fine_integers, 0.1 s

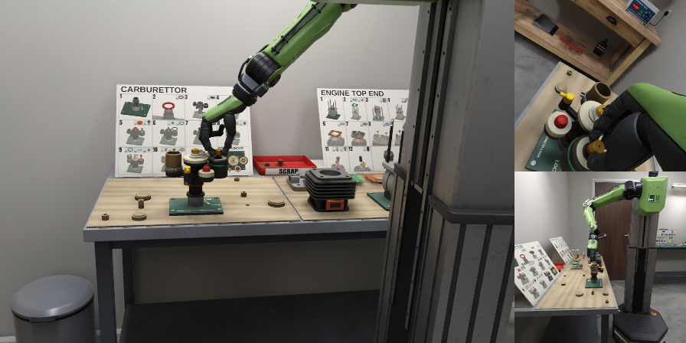R 291 -406 148, 0 -2 -100, 100 -2 0, 13, tips 14 31 125, 24 60 126, 6 60 126, -10 40 65. Base. Camera 220 719 414, -2 -96 -27, -100 1 4
29114,-40601,14750,22262,21897,-257,1333,1392,3138,12501,2394,5992,12576,590,5951,12569,-986,4047,6492,0,0,0

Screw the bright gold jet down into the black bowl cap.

29086,-40584,14814,22569,21664,-236,0,1541,3798,12293,2345,5849,12420,589,5844,12410,-992,4064,6586,-2,-3,-1
